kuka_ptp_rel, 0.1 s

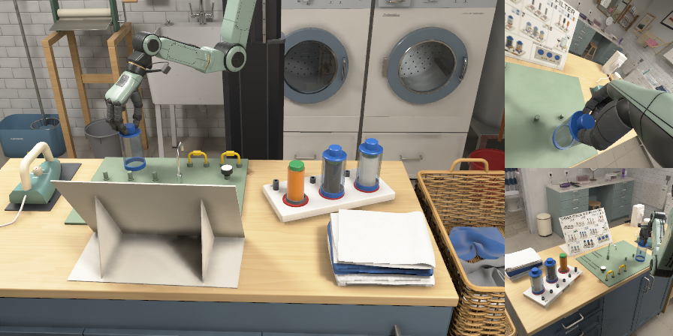R joints 52 12 104 5 -79 -7, 457 -423 1030, 0 0 -100, 72 -70 0, 29, tips 20 30 149, 31 79 150, 8 79 150, -13 49 73. Torso joints 819. Camera 1926 -94 1725, -86 3 -51, 5 100 -2

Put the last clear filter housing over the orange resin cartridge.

PTP_REL {A1 -0.60, A2 -0.26, A3 2.42, A4 1.53, A5 -2.92, A6 -2.10}
GRIP(14.9)
